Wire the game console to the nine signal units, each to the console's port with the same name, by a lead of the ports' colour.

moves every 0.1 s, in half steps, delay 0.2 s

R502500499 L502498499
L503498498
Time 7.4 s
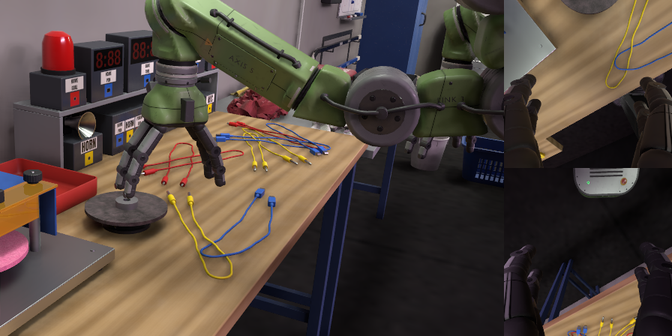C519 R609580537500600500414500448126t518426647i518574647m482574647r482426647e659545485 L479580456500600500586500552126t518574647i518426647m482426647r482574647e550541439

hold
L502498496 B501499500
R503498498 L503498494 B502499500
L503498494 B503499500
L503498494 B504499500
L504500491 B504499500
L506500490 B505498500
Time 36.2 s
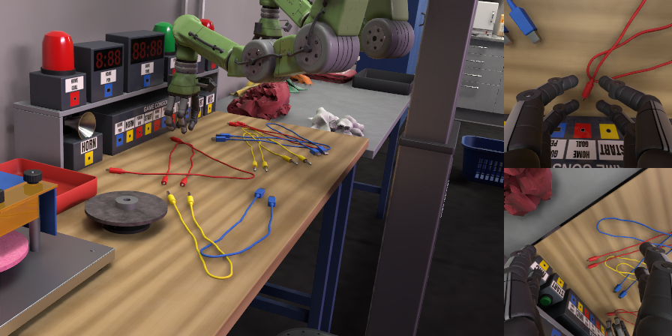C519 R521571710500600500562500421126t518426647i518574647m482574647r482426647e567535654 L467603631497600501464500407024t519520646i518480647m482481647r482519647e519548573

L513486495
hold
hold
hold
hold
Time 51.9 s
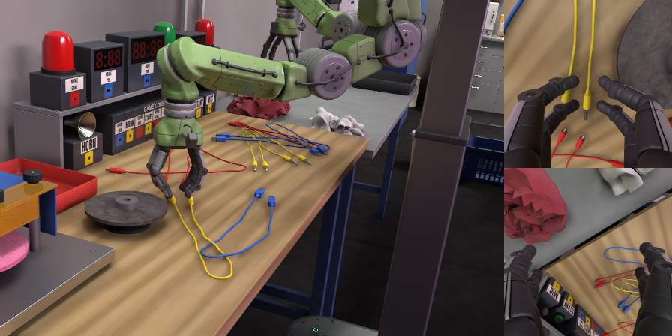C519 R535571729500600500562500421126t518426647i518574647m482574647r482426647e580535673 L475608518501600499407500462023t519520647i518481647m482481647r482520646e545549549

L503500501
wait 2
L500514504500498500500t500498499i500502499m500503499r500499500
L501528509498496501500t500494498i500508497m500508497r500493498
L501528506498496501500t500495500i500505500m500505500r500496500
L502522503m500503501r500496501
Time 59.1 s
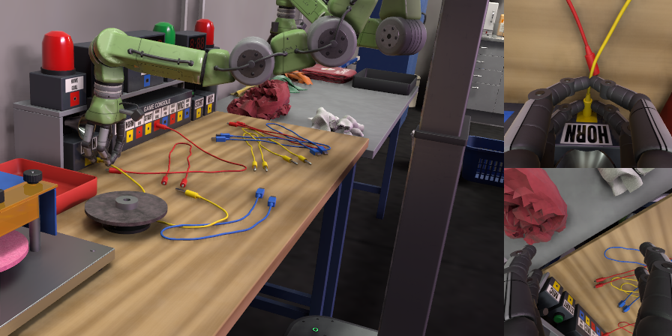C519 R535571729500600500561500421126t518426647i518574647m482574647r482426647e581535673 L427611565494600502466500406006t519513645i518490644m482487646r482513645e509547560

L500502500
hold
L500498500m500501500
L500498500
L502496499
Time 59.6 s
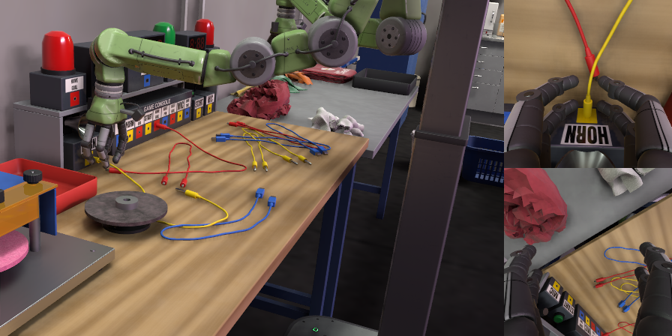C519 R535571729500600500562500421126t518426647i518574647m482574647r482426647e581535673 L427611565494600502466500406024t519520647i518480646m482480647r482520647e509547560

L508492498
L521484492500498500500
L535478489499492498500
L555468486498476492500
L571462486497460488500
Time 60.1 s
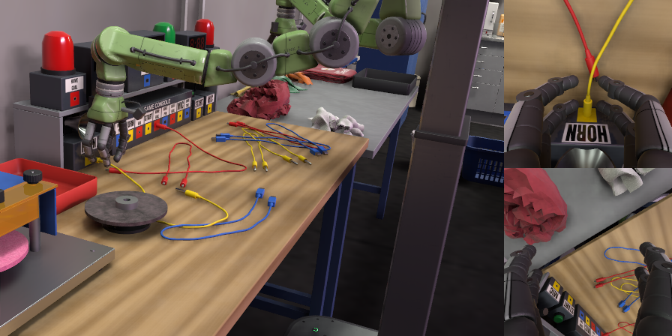C519 R535571729500600500562500421126t518426647i518574647m482574647r482426647e581535673 L430609564494600502467500406024t519520647i518480646m482480647r482520647e512548559

L576474487498454485500
L572494492499458487500
L547514498499474491500
L521524499500490493500
L504518500
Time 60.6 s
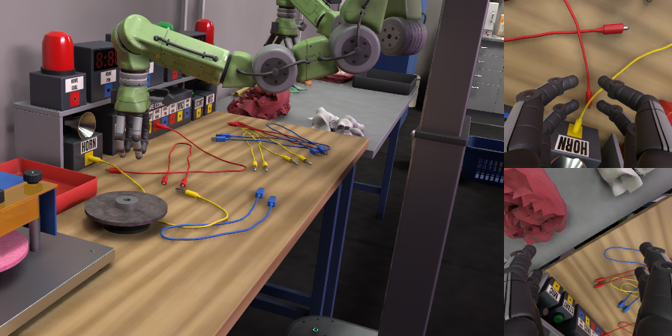C519 R535571729500600500562500421126t518426647i518574647m482574647r482426647e581535673 L448604561503600500500500400024t519520647i518480646m482480647r482520647e523551558

L500506500e500490500
Le502490499
hold
hold
L507516500498496501500
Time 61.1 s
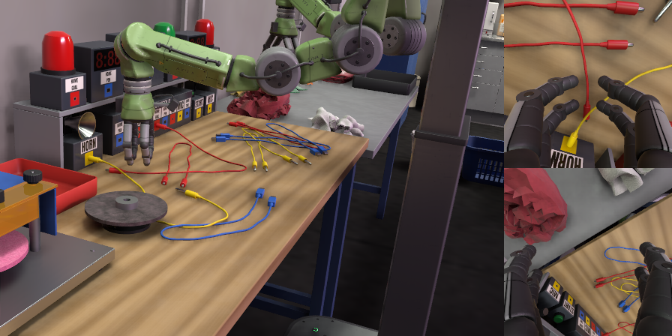C519 R535571729500600500562500421126t518426647i518574647m482574647r482426647e581535673 L449607561505600500502500400024t519520647i518480646m482480647r482520647e522551558

L510534501498494501500
L510534501500496500500
L504524500
L502518499
L502516499
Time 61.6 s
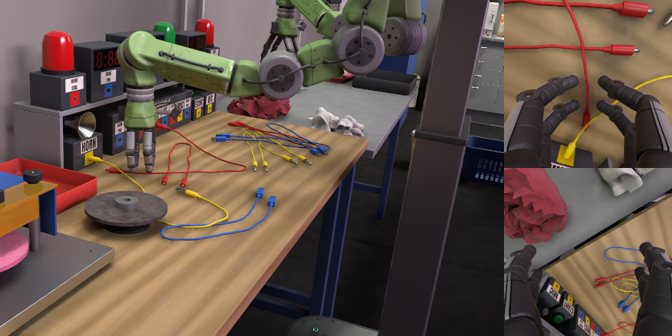C519 R535571729500600500562500421126t518426647i518574647m482574647r482426647e581535673 L450613562505600500505500400024t519520647i518480646m482480647r482520647e524554559

L502508499
hold
Lt500495500i500504500m500504500r500496500
hold
Lt500495500i500504500
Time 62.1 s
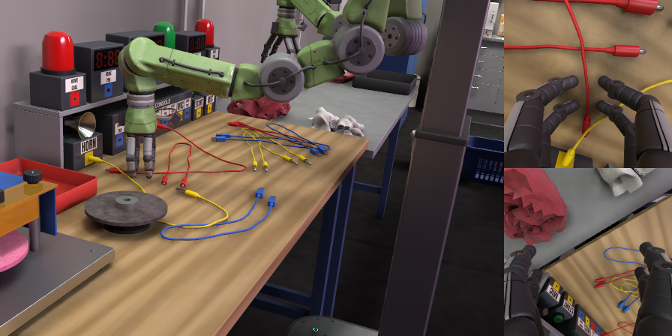C519 R535571729500600500562500421126t518426647i518574647m482574647r482426647e581535673 L450615562504600500505500400024t519520647i518480646m482481646r482520646e524554559

Lt500495500i500504500m500504500r500496500
Lt500495500i500504500m500504500r500496500
Lt500495500i500504500m500504500r500496500
Lt500495500i500504500m500504500r500496500
Lt500495500i500504500m500504500r500496500
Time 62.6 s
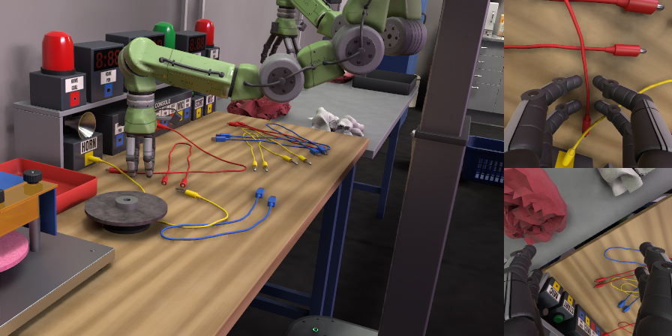C519 R535571729500600500562500421126t518426647i518574647m482574647r482426647e581535673 L450615562504600500505500400008t519511647i518487646m482486646r482515646e524554559

Lt500495500i500504500r500496500
Li500504500m500504500r500496500
Lt500495500i500505500r500496501
Lt500494500i500506500m500504501
Li500506499r500496500
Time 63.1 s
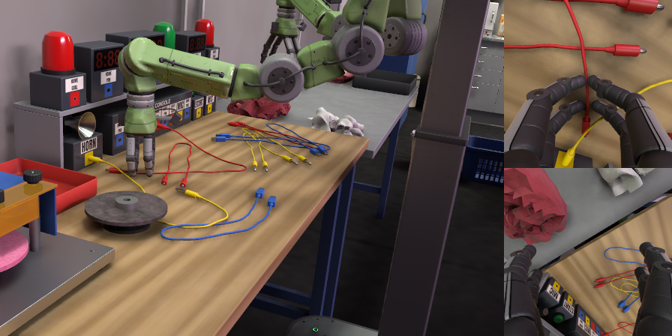C519 R535571729500600500562500421126t518426647i518574647m482574647r482426647e581535673 L450615562504600500505500400000t519505647i518490647m482490646r482511646e524554559

Li500508499m500504500r500495500
Lt500497498i500504498m500505500r500495500
Li500503498m500506500r500495500
Lr500494500
Lm500507499r500493499
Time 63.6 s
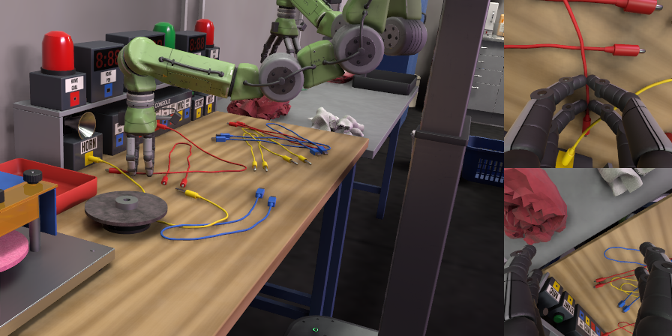C519 R535571729500600500562500421126t518426647i518574647m482574647r482426647e580535673 L450615562504600500505500400000t519505648i518491648m482493647r482508647e524554559

Lr500492499
Lt500489495i500515494m500515493r500485493
Lt500481490i500526486m500526485r500474485
Lt500475484i500535478m500535476r500465476
hold
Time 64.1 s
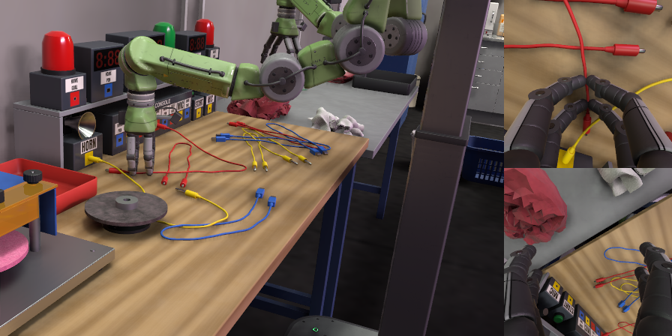C519 R535571729500600500562500421126t518426647i518574647m482574647r482426647e580535673 L450615562504600500505500400000t519503647i518490648m482495648r482506648e524554559

Lt500477486m500533478r500468479
hold
hold
L513504506
L524502516
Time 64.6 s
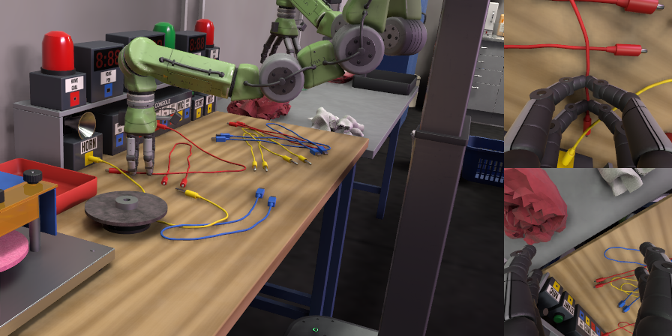C519 R535571729500600500562500421126t518426647i518574647m482574647r482426647e581535673 L450615562504600500505500400000t518501647i518492647m482496647r482505647e524554559

L534500526
L540498532
L536498530
L527498521
L513498511
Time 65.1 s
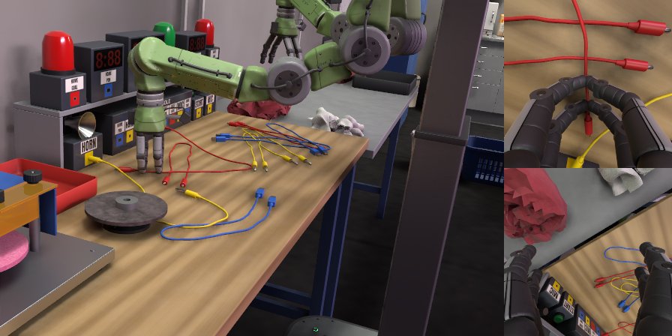C519 R535571729500600500562500421126t518426647i518574647m482574647r482426647e581535673 L457615567504600500505500400000t518501647i518492647m482496647r482505647e531557560

hold
L502500499
hold
hold
hold
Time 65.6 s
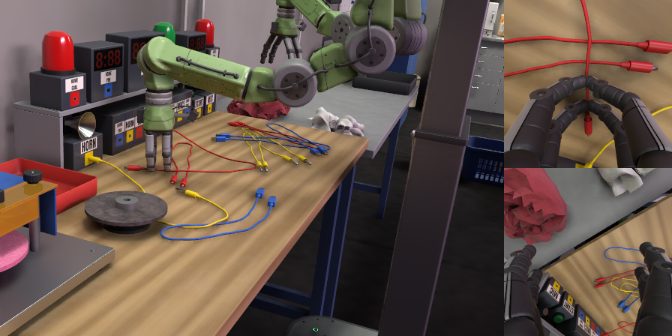C519 R535571729500600500562500421126t518426647i518574647m482574647r482426647e581535673 L459615569505600500505500400000t518501647i518492647m482496647r482505647e533557561

L503498501t500478486i500532480m500532479
Lt500487491i500523486m500522486r500478486
L502498499t500504498i500504496m500502496r500498496
Lt500516500i500490500m500487500r500512500
Lt500516500i500488500m500484500r500515500
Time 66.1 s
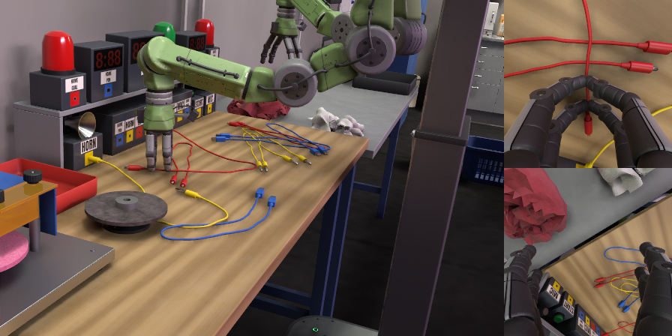C519 R535571729500600500562500421126t518426647i518574647m482574647r482426647e581535673 L459614570505600500505500400000t518502646i518492646m482495647r482505647e533557561

Lt500513501m500483501r500516501
Li500494501m500492501r500508501
Lm500498500r500502500
Lr500499500
L502498499
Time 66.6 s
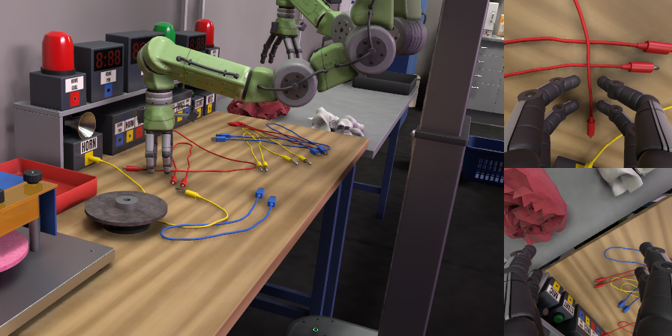C519 R535571729500600500562500421126t518426647i518574647m482574647r482426647e581535673 L459614570505600500505500400023t518520646i518481647m482479646r482520646e533557561

L502496499m500501500
L502488499
L502478499
L502468499499500503500
L502464499500500504500
L502476499
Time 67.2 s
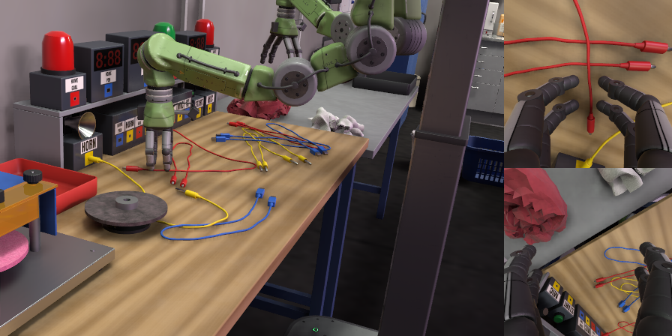C519 R535571729500600500562500421126t518426647i518574647m482574647r482426647e581535673 L459611570505600500505500400023t518520646i518481647m482480646r482520646e533556561

hold
L502498499
hold
L502498499500498500500
L505488497500492500500
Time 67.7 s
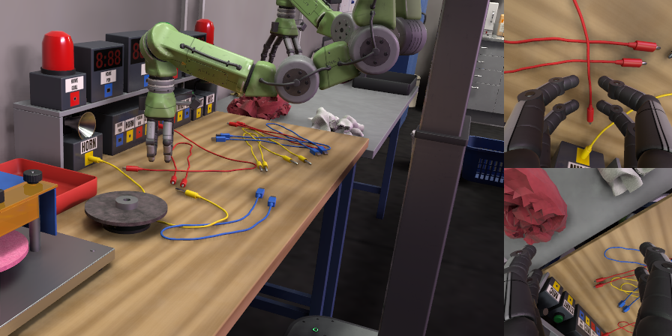C519 R535571729500600500562500421126t518426647i518574647m482574647r482426647e581535673 L459607570503600500505500400023t518520646i518481647m482480646r482520646e533555561

L509478495500482500500
L513478490500460500500
L517482485500436500500
L519488482500426500500
L519492482500424500500
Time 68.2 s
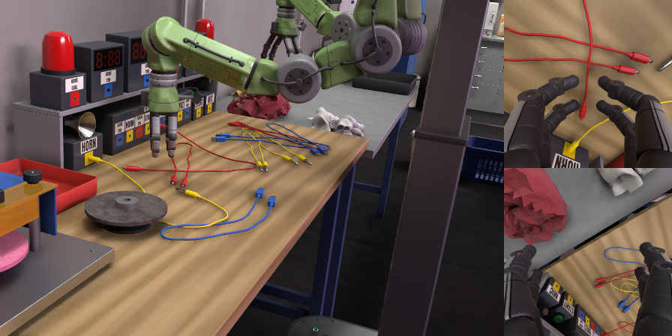C519 R535571729500600500562500421126t518426647i518574647m482574647r482426647e581535673 L461603568503600501534500406023t518520646i518481647m482480646r482520646e535555560

Re498502501 L519496482498424501500e518506494
L522500482500424500500
L522504482500422500500
L520510483499424498500
L517512485499426498500
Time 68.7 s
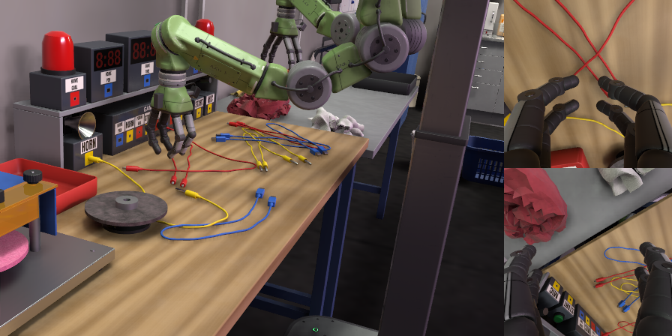C519 R535571729500600500562500421126t518426647i518574647m482574647r482426647e581535673 L467603562501600502591500459023t518520646i518481647m482480646r482520646e541558558

L512516488500434500500
L509518492498454501500
L507516496498476501500
L503510498500490500500
hold
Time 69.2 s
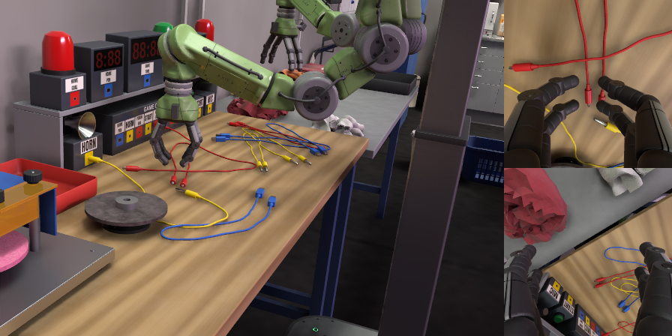C519 R535571729500600500562500421126t518426647i518574647m482574647r482426647e580535673 L469607560500600501600500500023t518520646i518481647m482480646r482520646e544563558

hold
hold
L498516501501498502500
L496530500501496502500
L496530500
L500522500
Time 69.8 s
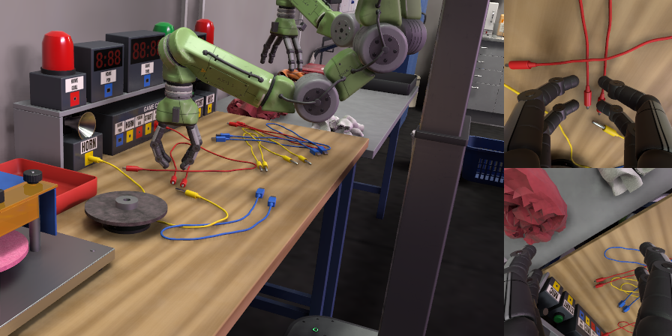C519 R535571729500600500562500421126t518426647i518574647m482574647r482426647e580535673 L469610561500600502600500503023t518520646i518481647m482480646r482520646e544565558

L505514501
L510506501t500497500i500503500m500502500r500498500
L509506499t500495500i500505500m500505500r500496500
L503508498i500505500r500496500
L502508499t500495500i500505500m500505500r500496500
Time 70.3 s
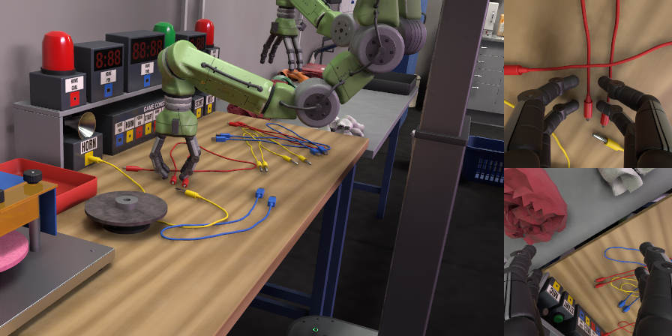C519 R535571729500600500562500421126t518426647i518574647m482574647r482426647e581535673 L469614561500600502600500504021t518519646i518482647m482481646r482519646e545566558

L502506499t500495500i500505500m500504500r500496500
Lm500504500
L504508500m500504500r500496501
Lt500497499i500506498m500505499r500496499
Lt500493497i500512495m500511496r500489496
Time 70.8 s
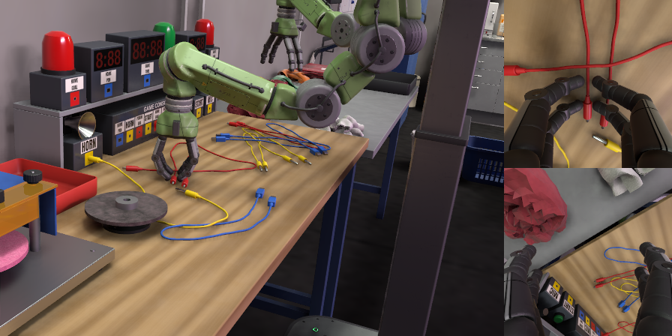C519 R535571729500600500562500421126t518426647i518574647m482574647r482426647e580535673 L469615561499600501600501504006t518511646i518489647m482486646r482514646e545567558

L503510498t500501500i500499500m500503500r500498500
L502506499t500500501i500500501m500499500r500501500
L502486503t500498502i500501502r500502501
L502464511502504499500t500497501i500503501
L499446526500528500500t500495500i500505500
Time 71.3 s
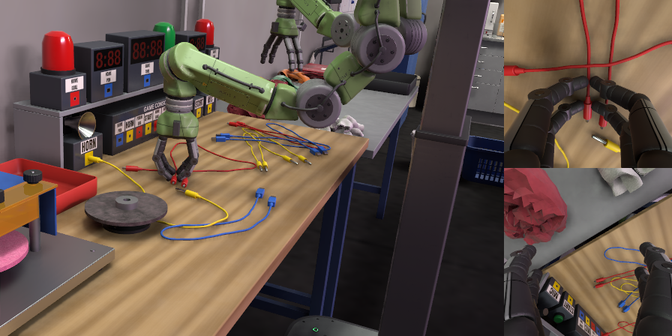C519 R535571729500600500562500421126t518426647i518574647m482574647r482426647e580535673 L469615561499600501600501504002t518509646i518492646m482487646r482513646e545566558

L500444544500556500500t500494499i500506499
L499454557498572501500t500494499i500506499
L496468563497580499500t500497499i500504499m500501500r500498500
L492480565497582499500t500493496i500511495m500508497r500491497
L490486566500582500500t500495497i500508496m500506499r500494498
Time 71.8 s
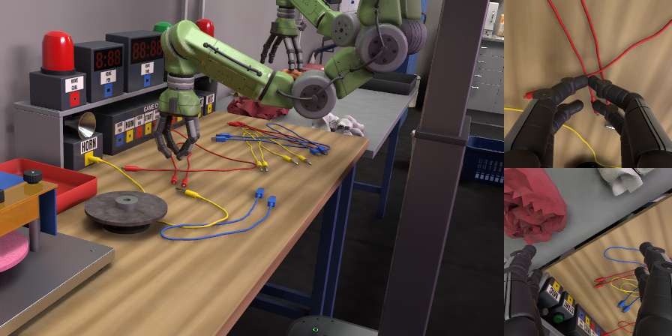C519 R535571729500600500562500421126t518426647i518574647m482574647r482426647e581535673 L469603572500600500592501462000t518506648i518493648m482486646r482514647e542560561

L490492566501582502500m500504499
L489496567501584502500r500499500
L489500567501582502500i500507497
L486504566499582503500t500496498
L482510564499582503500i500506497
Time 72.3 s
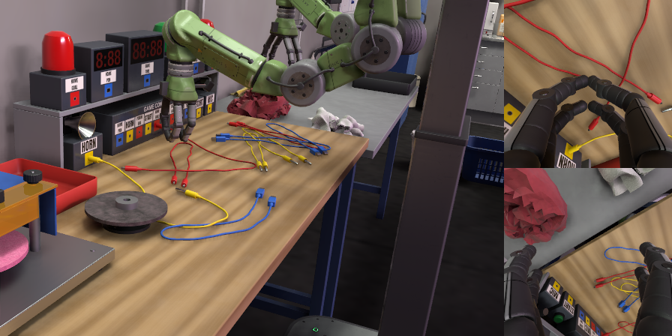C519 R535571729500600500562500421126t518426647i518574647m482574647r482426647e581535673 L465600592499600500531500405000t518506647i518494647m482492645r482508645e537556567

L478512564501580502500
L469518562503566501500
L463524559502548503500
L464524542502526503500t500496498
L472518524i500505497
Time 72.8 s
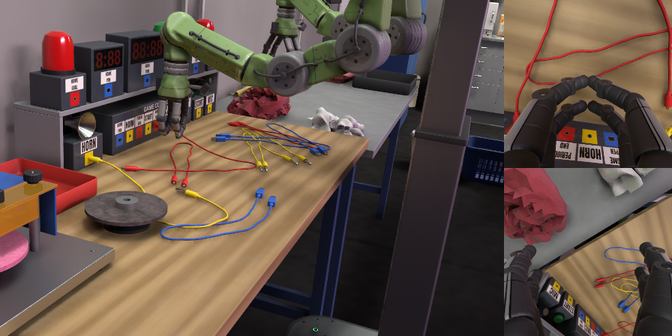C519 R535571729500600500562500421126t518426647i518574647m482574647r482426647e581535673 L459604608498600500471500404000t518506647i518494647m482492645r482508645e528553575

L485508509t500497498
L496502500
hold
L502498496500500500500i500505498
hold
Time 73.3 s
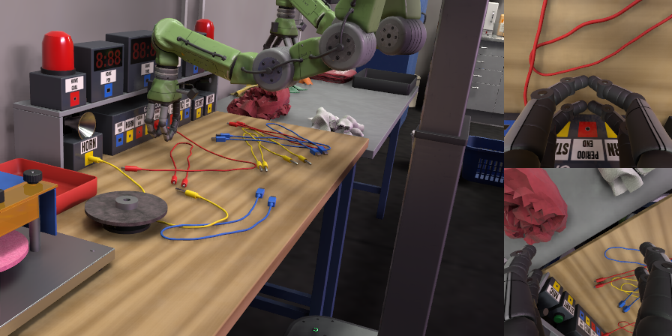C519 R535571729500600500562500421126t518426647i518574647m482574647r482426647e581535673 L454608613497600501464500407000t518506646i518494647m482492645r482508645e524553577

hold
Lt500497498i500504498
Lt500502499i500499499m500497500r500503500
Lt500510500i500490500m500492501r500508501
Lt500515501i500485501m500489502r500511502
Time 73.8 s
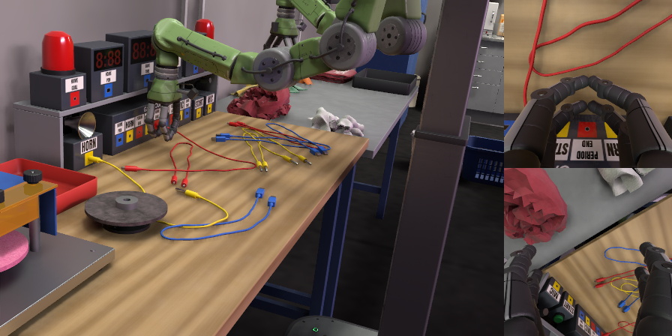C519 R535571729500600500562500421126t518426647i518574647m482574647r482426647e581535673 L454608613498600501463500407000t518507646i518493646m482492645r482508645e524553577

Lt500513501i500486501r500510502
Lt500507500r500506501
Li500497500
hold
L503496498t500499500i500501500
